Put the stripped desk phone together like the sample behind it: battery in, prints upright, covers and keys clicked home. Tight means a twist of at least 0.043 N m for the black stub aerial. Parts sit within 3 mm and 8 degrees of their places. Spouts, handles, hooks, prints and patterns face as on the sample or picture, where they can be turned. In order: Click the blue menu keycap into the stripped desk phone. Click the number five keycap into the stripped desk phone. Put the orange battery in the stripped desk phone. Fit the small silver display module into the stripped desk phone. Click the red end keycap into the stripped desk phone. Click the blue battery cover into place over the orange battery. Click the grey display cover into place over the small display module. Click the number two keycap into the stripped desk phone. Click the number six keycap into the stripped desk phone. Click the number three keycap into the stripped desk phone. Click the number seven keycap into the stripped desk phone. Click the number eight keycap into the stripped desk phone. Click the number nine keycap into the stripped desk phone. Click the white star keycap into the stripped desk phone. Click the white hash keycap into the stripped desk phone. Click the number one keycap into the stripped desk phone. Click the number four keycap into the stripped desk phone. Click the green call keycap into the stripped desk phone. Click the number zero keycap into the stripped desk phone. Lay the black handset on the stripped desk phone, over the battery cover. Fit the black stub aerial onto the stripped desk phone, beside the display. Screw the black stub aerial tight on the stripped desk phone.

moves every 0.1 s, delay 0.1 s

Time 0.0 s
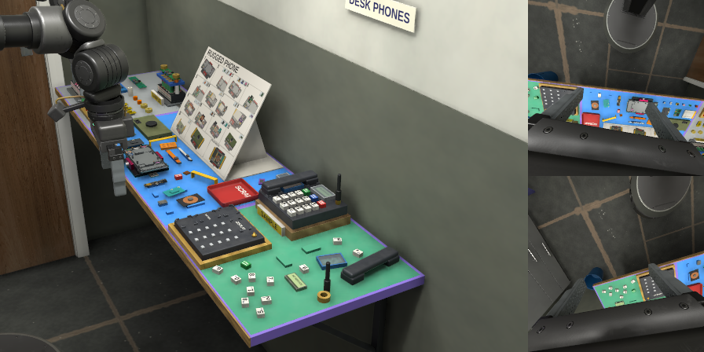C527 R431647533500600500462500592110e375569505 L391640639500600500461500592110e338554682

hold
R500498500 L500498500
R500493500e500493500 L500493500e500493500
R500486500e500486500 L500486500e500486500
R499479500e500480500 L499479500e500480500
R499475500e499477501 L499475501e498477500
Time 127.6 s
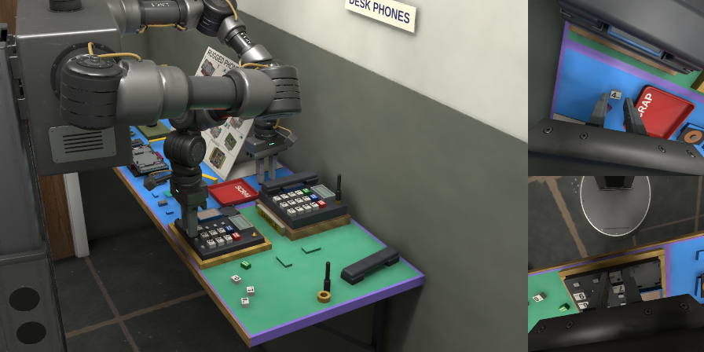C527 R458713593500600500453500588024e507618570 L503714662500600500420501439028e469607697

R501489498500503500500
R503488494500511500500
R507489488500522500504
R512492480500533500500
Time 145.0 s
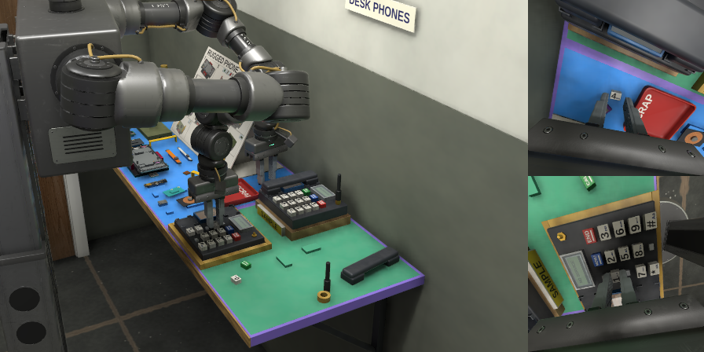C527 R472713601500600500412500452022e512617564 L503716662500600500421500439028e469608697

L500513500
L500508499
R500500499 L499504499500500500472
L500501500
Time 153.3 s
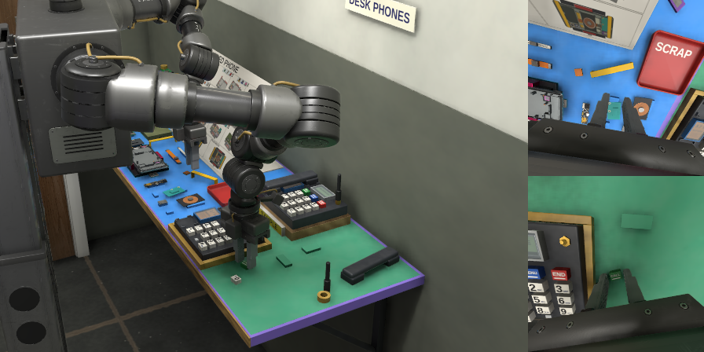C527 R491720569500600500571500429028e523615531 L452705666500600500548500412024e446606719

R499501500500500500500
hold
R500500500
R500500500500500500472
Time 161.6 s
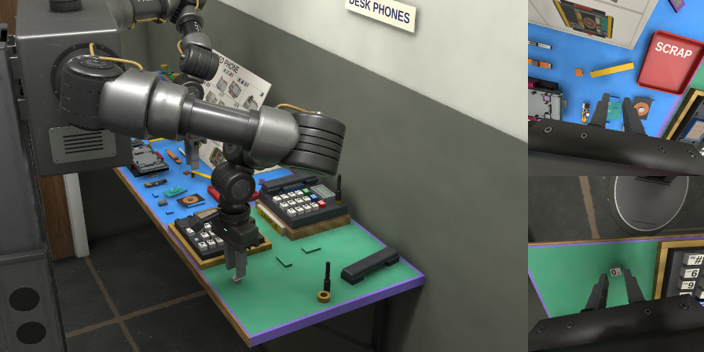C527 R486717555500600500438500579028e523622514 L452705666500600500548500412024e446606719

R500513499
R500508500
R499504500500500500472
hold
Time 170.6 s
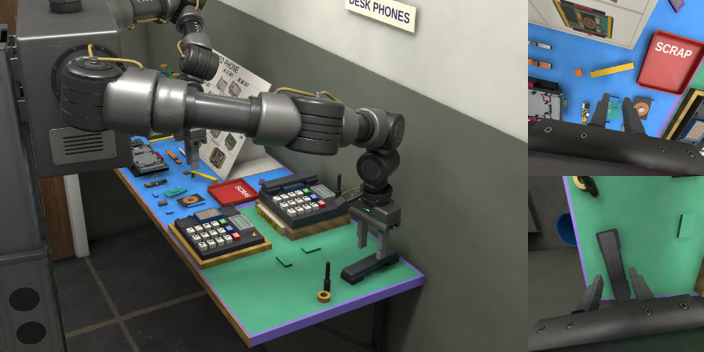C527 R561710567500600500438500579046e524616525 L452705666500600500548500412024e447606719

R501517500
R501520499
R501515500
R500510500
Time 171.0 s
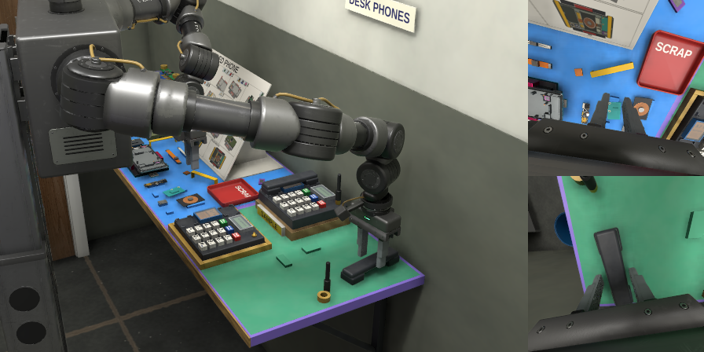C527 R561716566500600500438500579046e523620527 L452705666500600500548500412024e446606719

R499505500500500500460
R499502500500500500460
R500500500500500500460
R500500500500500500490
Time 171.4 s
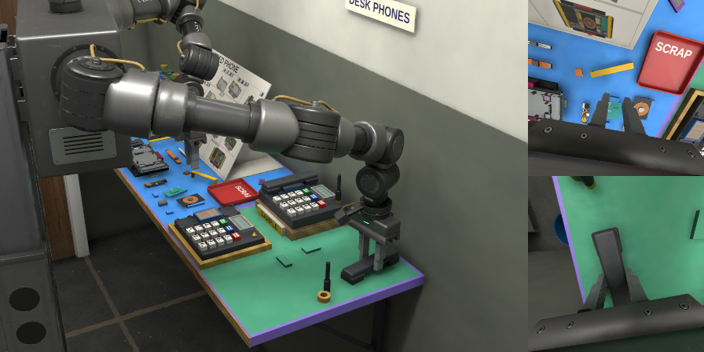C527 R561718567500600500438500579034e522622529 L452705666500600500548500412024e446606719

R500499500500500500490
R500494499500500500490
R500487499500499500500
R499475500500492500500
R496466503500484500500e505472490
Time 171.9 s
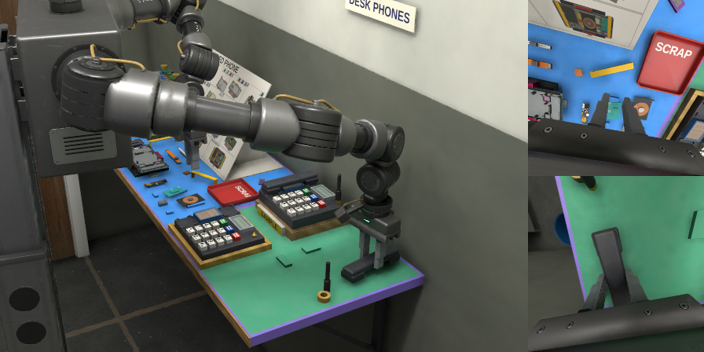C527 R561715566500600500437500578033e523618526 L452705666500600500548500412024e446606719

R484460509500473500500e506467488
R471462514500465500500e505467488
R459470520500460500500
R452480523500460501500e502476502
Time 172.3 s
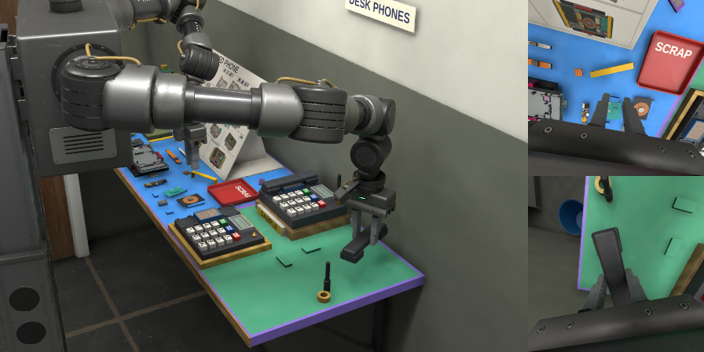C527 R556701570501600500415501553033e525608523 L452705666500600500548500412024e446606719

R448489526500459501500e501478511
R448492527500460501500
R448495526500460500500
R448496526500460500500
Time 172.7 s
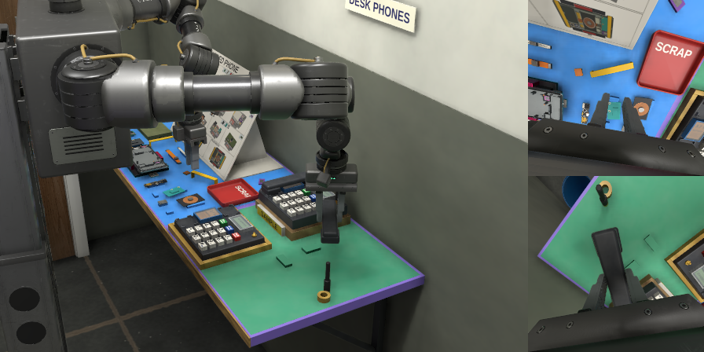C527 R535696579500600500400500498033e525600525 L452705666500600500548500412024e446606719

R447498526500460500500
R447498527500460501500
R447499527500460501500e492494538
R447500527500460500500
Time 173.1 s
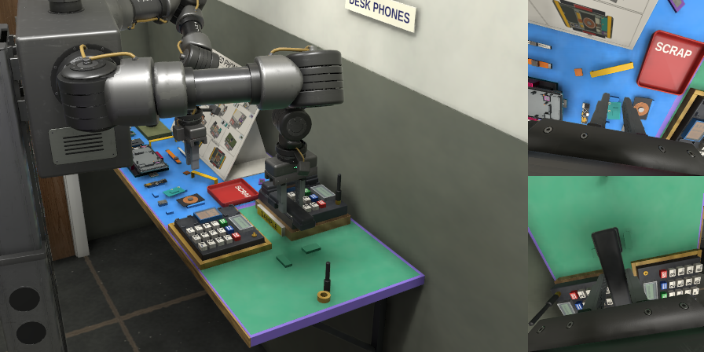C527 R511694591500600500421500439033e523597540 L452705666500600500548500412024e446606719

R448501526500460500500
R448502526500460500500
R448503526500460500500
R449505525500461500500
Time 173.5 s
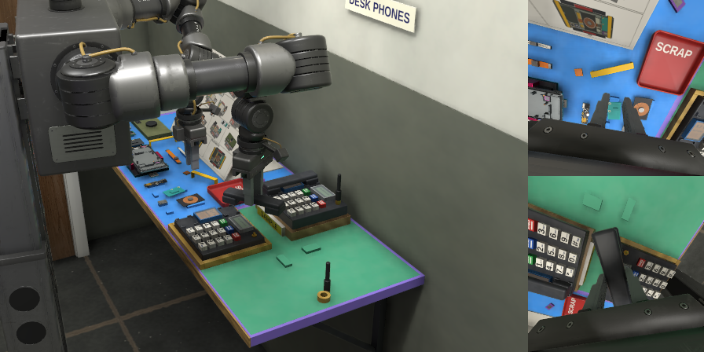C527 R493695600500600500460500408033e519597553 L452705666500600500548500412024e446606719

R450509525500461501500
R452513524500461501500
R464519518500464500500
R479523510500469500500
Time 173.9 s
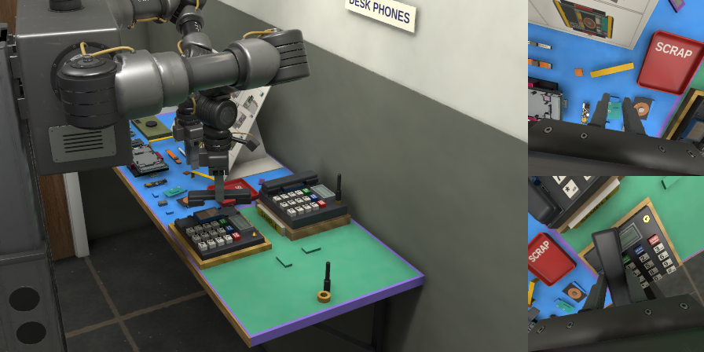C527 R472699610500600500515500401033e509600572 L452705666500600500548500412024e446606719

R492520504500478500500e493517508
R498513501501487500500e498516501
R500506499e501509498
Re501504498
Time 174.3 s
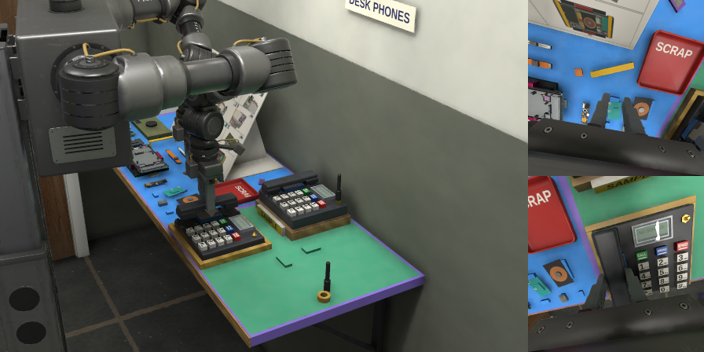C527 R466707613500600500547500412033e505607577 L452705666500600500548500412024e446607719

R500499500500500500500
R500499500
hold
R500501499
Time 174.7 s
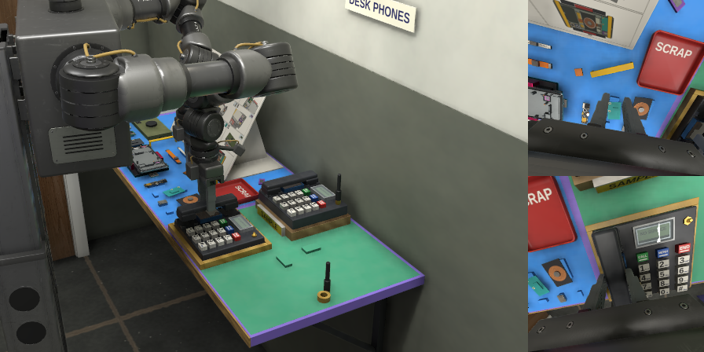C527 R466707613500600500548500412033e505608576 L452705666500600500548500412024e446606719

R500504500
R499506500
R499505500
R500504500e500511496
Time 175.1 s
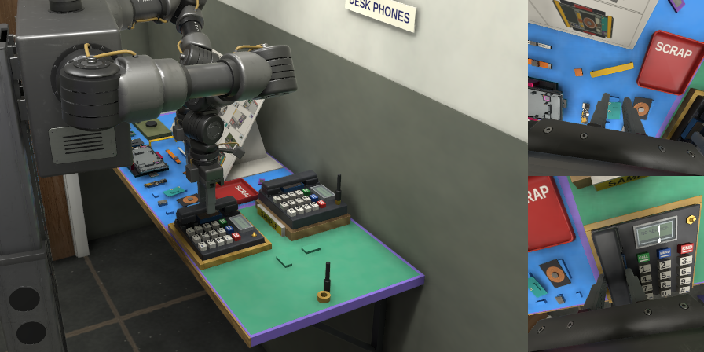C527 R466709613500600500548500412033e505609576 L452705666500600500548500412024e446606719

R501504500e500514495
R500505499e500512496
R500506500
hold
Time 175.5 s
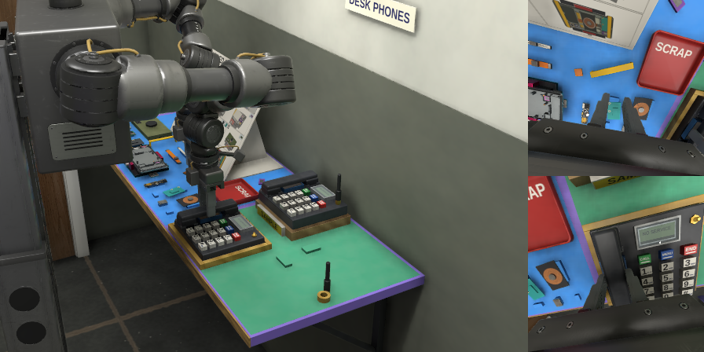C527 R466711613500600500548500412033e505614575 L452705666500600500548500412024e446606719

R500502500
hold
hold
R500500500
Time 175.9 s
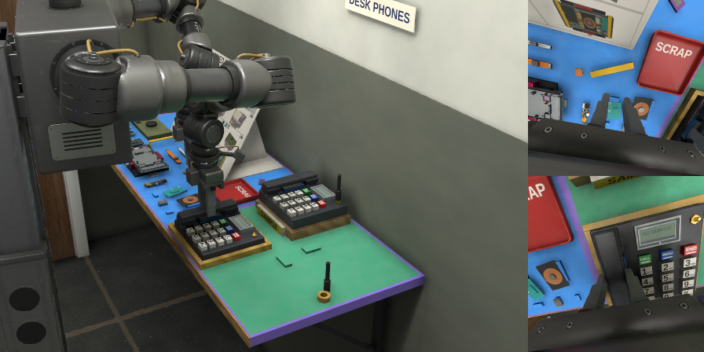C527 R466711613500600500548500412033e505614575 L452705666500600500548500412024e446606719

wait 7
R500500500500500500510
R500500500500500500505
hold
hold
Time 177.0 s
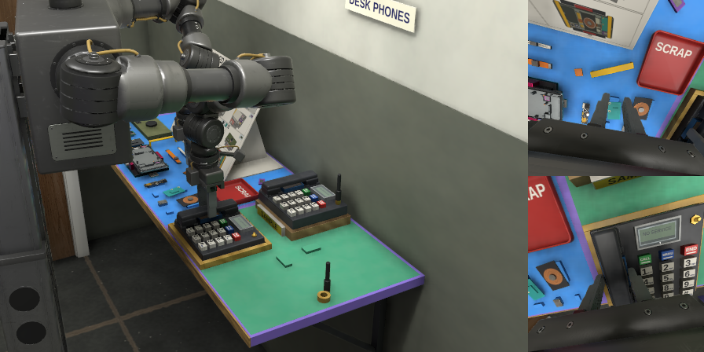C527 R467711613500600500548500412043e505614575 L452705666500600500548500412024e446606719

hold
hold
R500498500
R500491500
R501482499
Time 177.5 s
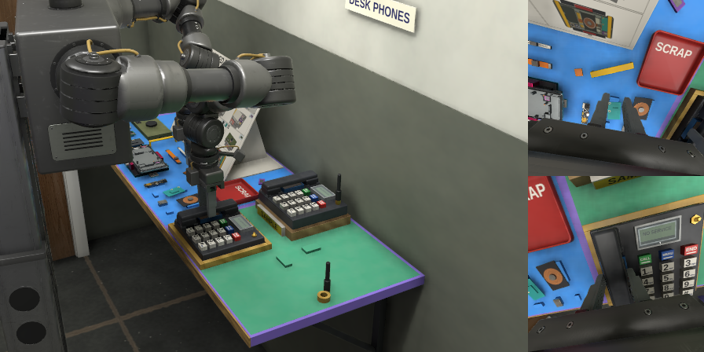C527 R466710613500600500548500412038e505614575 L452705666500600500548500412024e446606719

R503474496500498500500
R508471491500495500488
R519475480500493500500
R530481470500491500500
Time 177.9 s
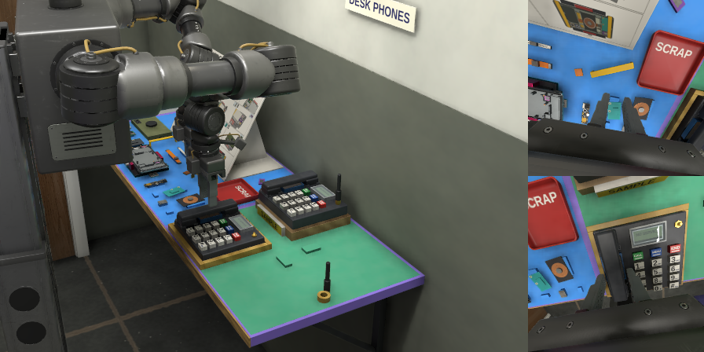C527 R468701611500600500550500414038e507607573 L452705666500600500548500412024e446606719

R536488462499490500500
R538493461499490500500
R538496461500490500500
R538497461500490500500
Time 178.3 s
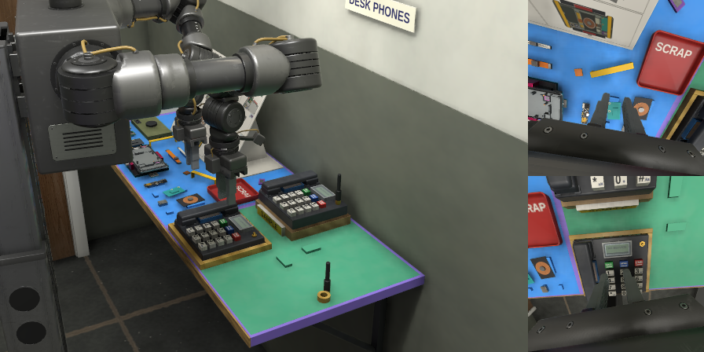C527 R481695598500600500561500421026e517600557 L452705666500600500548500412024e446606719

R538497461500490500500e515489449
R538498461500490500500
R537499461500490500500
R538499461499490500500
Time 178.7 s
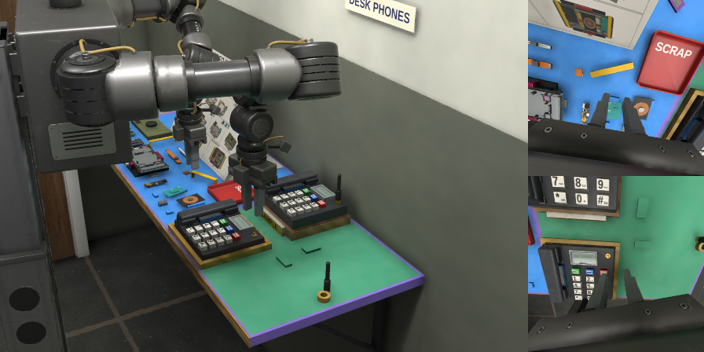C527 R497694582500600500572500431026e524596536 L452705666500600500548500412024e446606719

R538499461499490500500
R538500461500490500500
R537501461500490500500
R538501461500491500500e496494460
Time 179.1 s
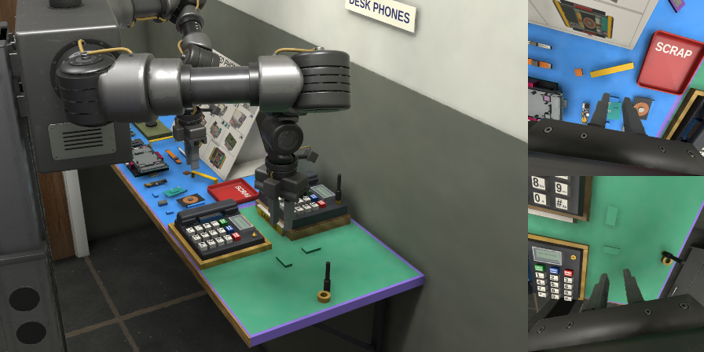C527 R513694567500600500581500441026e525594516 L452705666500600500548500412024e446606719

R538501462500490500500e495491463
R536501463500490500500
R530503469500491500500
R523504477500493499500
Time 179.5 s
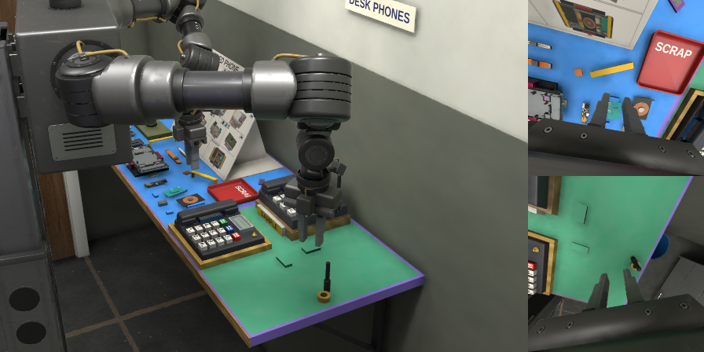C527 R528695551500600500588500453026e524592500 L452705666500600500548500412024e446606719

R513506486500495499500
R506506494500497500500
hold
hold
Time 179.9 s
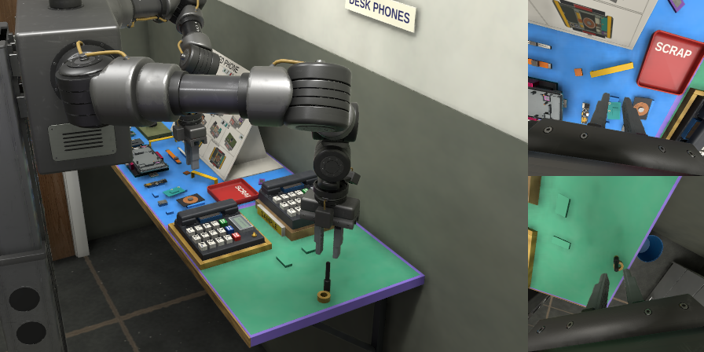C527 R535697544500600500592500460026e523593495 L452705666500600500548500412024e446606719

hold
hold
R500510501
R500522501
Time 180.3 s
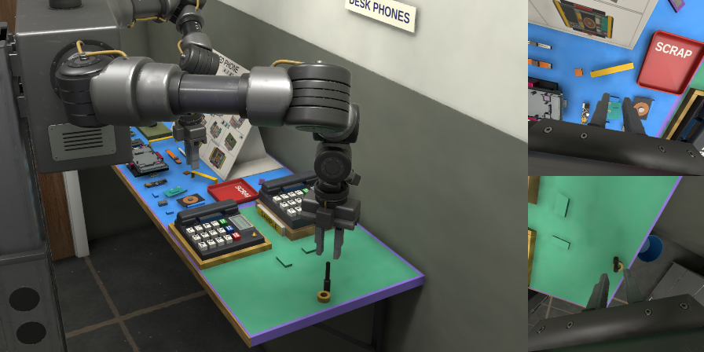C527 R535697545500600500592500460026e523593495 L452705666500600500548500412024e446606719

R500532501
R501535500500500499500
R500533500e499531502
R499527499
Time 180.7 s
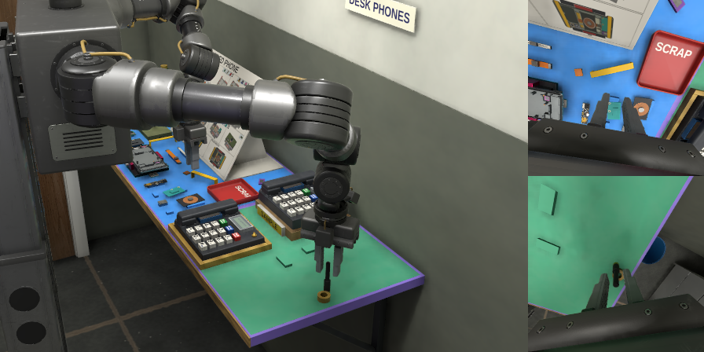C527 R535710545500600500592500460026e523601498 L452705666500600500548500412024e446606719

R500518499500500500500
R500509500500500500474
R500503501
hold
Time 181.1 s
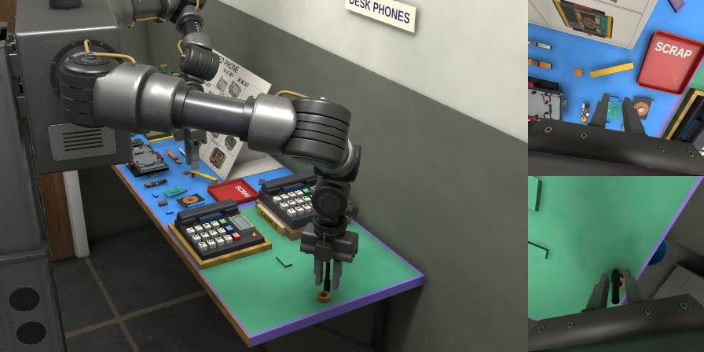C527 R535716545500600500592500460026e523608499 L452705666500600500548500412024e446606719

hold
hold
hold
R500499500
R500496500
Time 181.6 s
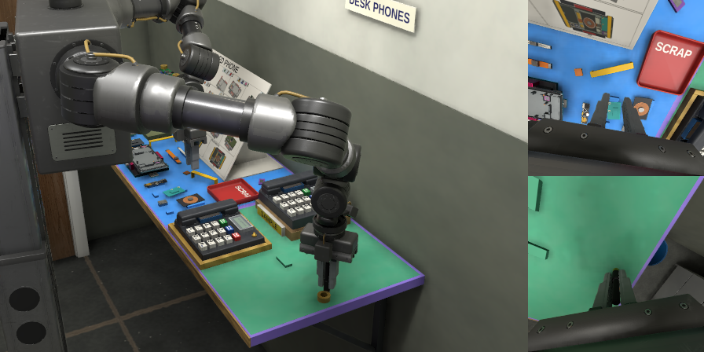C527 R535717545500600500592500460013e523609499 L452705666500600500548500412024e446606719

R500492500
R500486500
R500481500500499500500
R497477503500492500500
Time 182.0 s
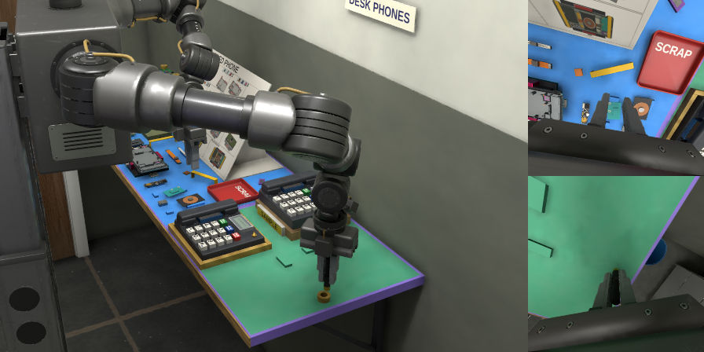C527 R535712545500600500592500460013e523607498 L452705666500600500548500412024e446606719

R492474509500483500500
R482478521500472500500
R474484532499464500500
R468491538499459501500
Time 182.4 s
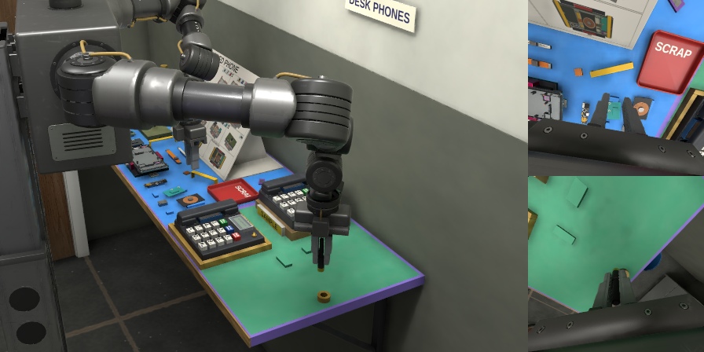C527 R530703550501600500599499488013e524600499 L452705666500600500548500412024e446606719

R467495539500459501500
R467498539500459500500e503496544
R467498539500458500500e502494546
R466499539500458500500e499497549
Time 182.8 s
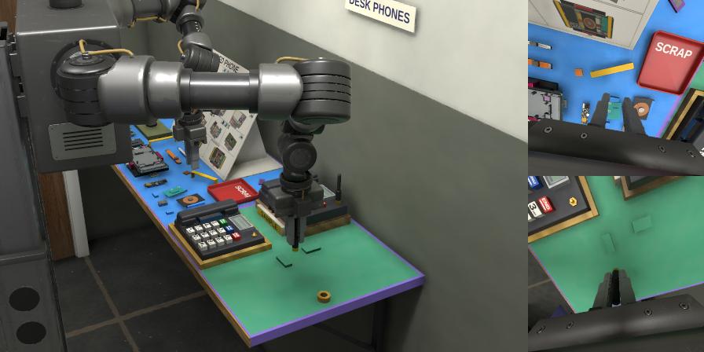C527 R517701566501600500589500545013e526597514 L452705666500600500548500412024e446606719

R466500540500459501500e497498548
R468501539500460501500
R469501537500460500500
R473503531500463500500
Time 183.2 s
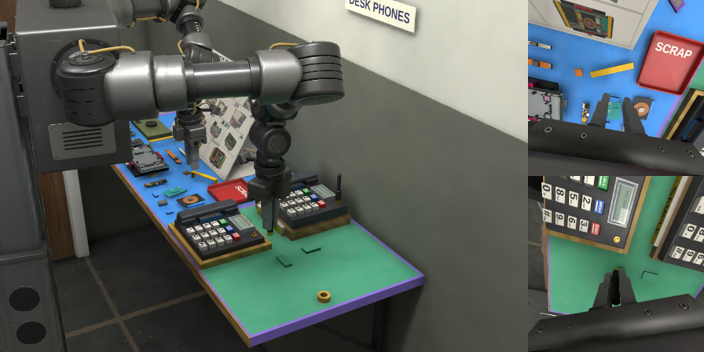C527 R503702582500600500550500587013e524596535 L452705666500600500548500412024e446606719

R479505524500468500500
R488507514501478500500
R495506506501487500500
R499504501
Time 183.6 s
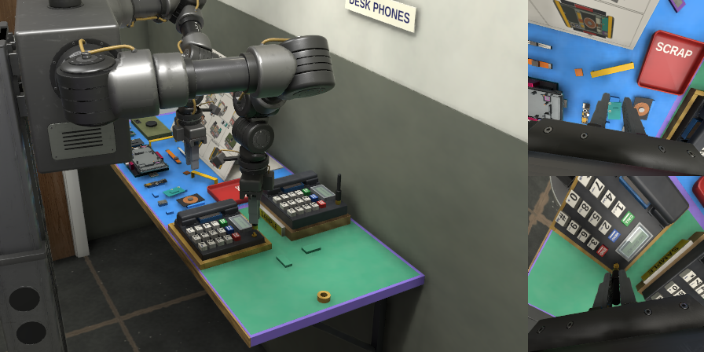C527 R496704590501600500512500599013e521597548 L452705666500600500548500412024e446606719

hold
hold
hold
R499503500
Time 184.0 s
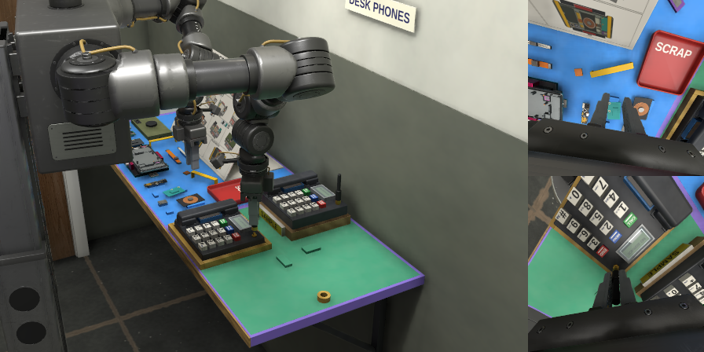C527 R496704590500600500510500600013e521598548 L452705666500600500548500412024e446606719

R499506500
R500507500
R500506500
R500505500
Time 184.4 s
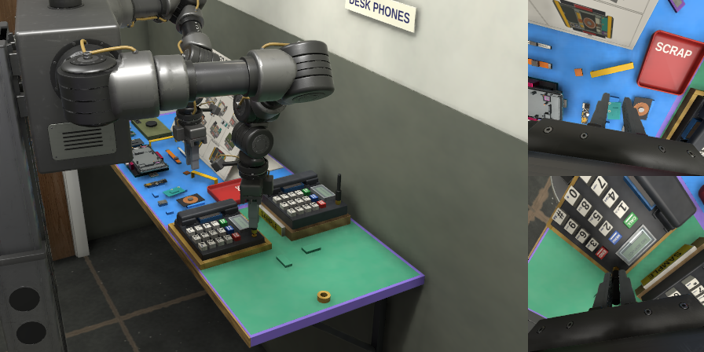C527 R496707591500600500510500600013e520600549 L452705666500600500548500412024e446606719

R500504500500503500500
R500502500500523500500
R500502500500544500500
R500502500500557500500
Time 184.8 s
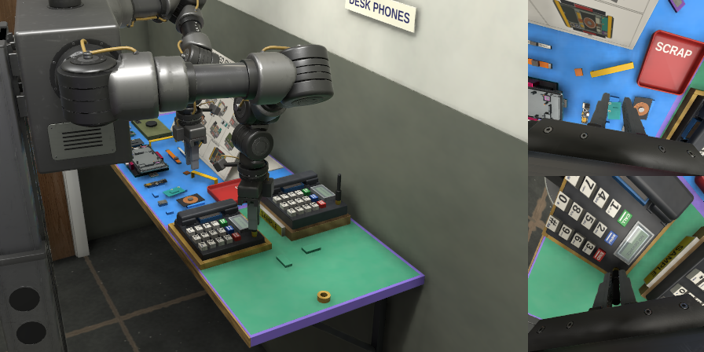C527 R496708591500600500529500596013e520602548 L452705666500600500548500412024e446606719

R500502500500559500500e501510495
R500502500500560500500
R500502500500561500500
R500502500500561500500
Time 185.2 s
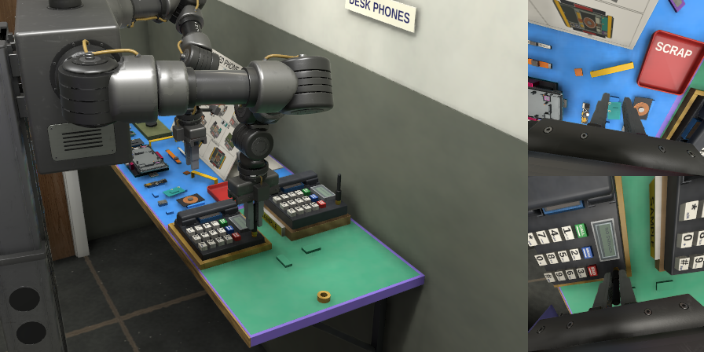C527 R496708591500600500590500544013e521606546 L452705666500600500548500412024e446606719

R500502499500560500500
R499502499500560500500
R499502499500560500500
R499502500500560500500e499511497
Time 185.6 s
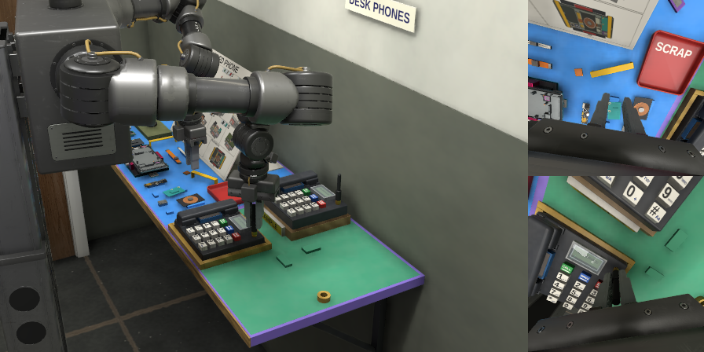C527 R496708591500600500593500463013e521611543 L452705666500600500548500412024e446606719

R499502500500560500500e500501500
R499502500500560500500e500499501
R499502500500560500500e500501500
R499502500500560500500e500499501
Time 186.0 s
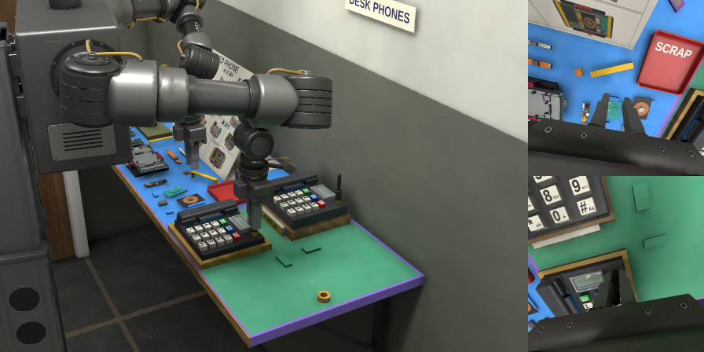C527 R496708591500600500535500406013e521612543 L452705666500600500548500412024e446606719

R499502500500558500500
R499502500500545500500
R499502500500531500500
R499502500500522500500e499502501
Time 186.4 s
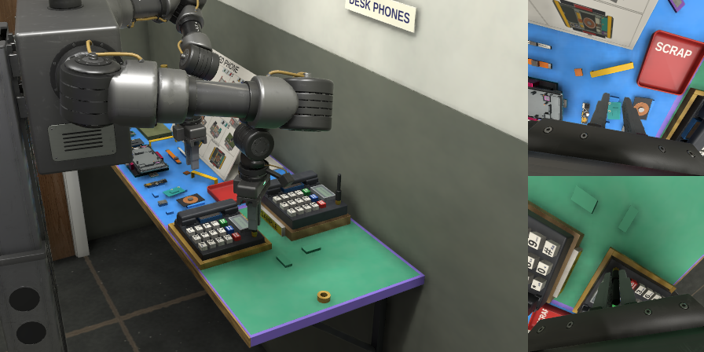C527 R496708591500600500467500406013e521613542 L452705666500600500548500412024e446606719

R499502500500520500500e500495503
R499502500500520500500e500492505
R499502500500523500500
R499502500500536500500
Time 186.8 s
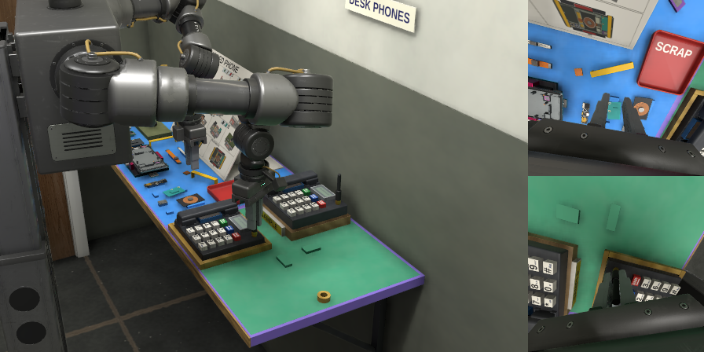C527 R496708591500600500442500419013e521612543 L452705666500600500548500412024e446606719

R499502500500550500500e499507499
R499503500500557500500e499500503
R499503500500559500500
R499503500500560500500e499504501
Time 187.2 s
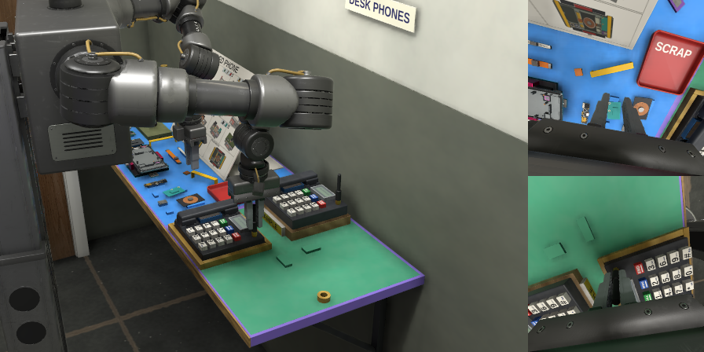C527 R496708590500600500403500474013e521612542 L452705666500600500548500412024e446606719

R499503500500557500500e499500503
R499503500500548500500
R500502500500537500500
R500502500500521500500e499503501
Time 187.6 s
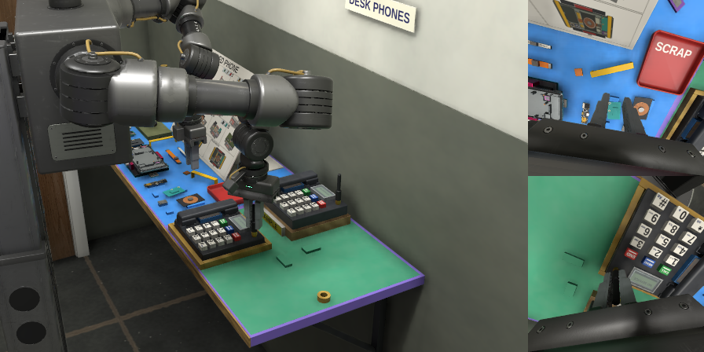C527 R496708590500600500410500545013e521612542 L452705666500600500548500412024e446606719

hold
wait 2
R500500500
hold
hold
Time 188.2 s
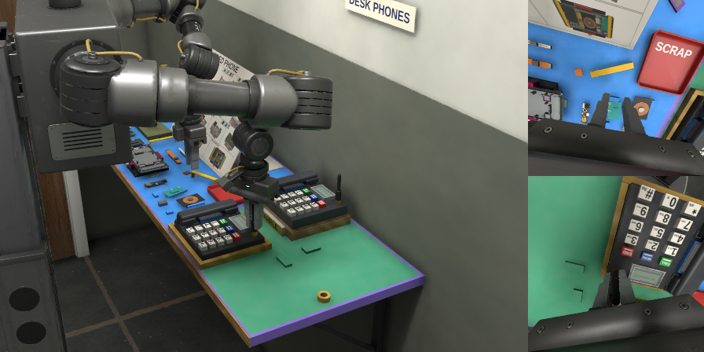C527 R496708591500600500416500555013e521613542 L452705666500600500548500412024e446606719

hold
R500500500500500500510
R500500500500500500509
hold
hold
